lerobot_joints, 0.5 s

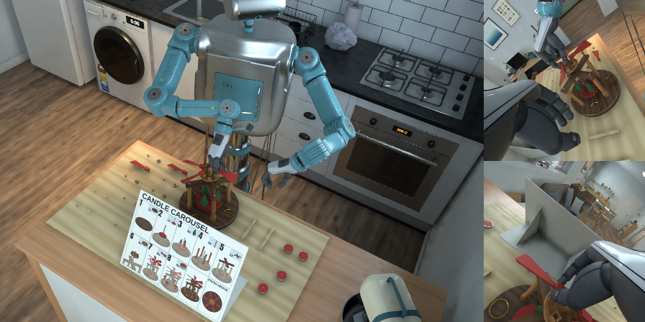R joints 68 9 -80 105 27 -106 101, 444 22 1155, 9 9 -99, 96 -28 6, 1, tips 16 36 124, 16 60 125, 7 45 63. L joints 52 39 -31 85 87 -94 -54, 478 237 1180, 0 0 -100, -10 100 0, 21, tips 16 -29 125, 24 -64 125, 7 -65 126. Torso joints 508. Base. Camera 1481 278 2264, -70 -12 -70, -24 97 8
{"right_j1.pos": 68.2, "right_j2.pos": 8.5, "right_j3.pos": -80.2, "right_j4.pos": 105.1, "right_j5.pos": 27.4, "right_j6.pos": -105.7, "right_j7.pos": 100.5, "right_grip.pos": 1, "right_thumb_x.pos": 16.1, "right_thumb_y.pos": 36.3, "right_thumb_z.pos": 124.4, "right_index_x.pos": 15.6, "right_index_y.pos": 59.9, "right_index_z.pos": 125.4, "right_middle_x.pos": 6.9, "right_middle_y.pos": 44.6, "right_middle_z.pos": 63.0, "left_j1.pos": 52.4, "left_j2.pos": 38.9, "left_j3.pos": -31.2, "left_j4.pos": 84.8, "left_j5.pos": 86.7, "left_j6.pos": -94.4, "left_j7.pos": -53.8, "left_grip.pos": 21, "left_thumb_x.pos": 15.6, "left_thumb_y.pos": -29.0, "left_thumb_z.pos": 124.6, "left_index_x.pos": 23.7, "left_index_y.pos": -64.5, "left_index_z.pos": 125.0, "left_middle_x.pos": 6.7, "left_middle_y.pos": -64.7, "left_middle_z.pos": 125.7, "t1.pos": 508.3, "forward.pos": 0.0, "left.pos": 0.0, "turn_left.pos": 0.0}

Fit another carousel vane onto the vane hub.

{"right_j1.pos": 67.7, "right_j2.pos": 9.5, "right_j3.pos": -81.2, "right_j4.pos": 105.5, "right_j5.pos": 26.9, "right_j6.pos": -103.4, "right_j7.pos": 98.5, "right_grip.pos": 1, "right_thumb_x.pos": 16.4, "right_thumb_y.pos": 43.2, "right_thumb_z.pos": 121.8, "right_index_x.pos": 16.6, "right_index_y.pos": 52.5, "right_index_z.pos": 123.2, "right_middle_x.pos": 6.9, "right_middle_y.pos": 44.7, "right_middle_z.pos": 63.0, "left_j1.pos": 52.4, "left_j2.pos": 39.0, "left_j3.pos": -31.2, "left_j4.pos": 84.8, "left_j5.pos": 86.7, "left_j6.pos": -94.4, "left_j7.pos": -53.9, "left_grip.pos": 21, "left_thumb_x.pos": 15.7, "left_thumb_y.pos": -28.5, "left_thumb_z.pos": 124.1, "left_index_x.pos": 23.7, "left_index_y.pos": -64.1, "left_index_z.pos": 125.0, "left_middle_x.pos": 6.7, "left_middle_y.pos": -64.6, "left_middle_z.pos": 125.7, "t1.pos": 508.3, "forward.pos": -0.1, "left.pos": 0.0, "turn_left.pos": 0.0}
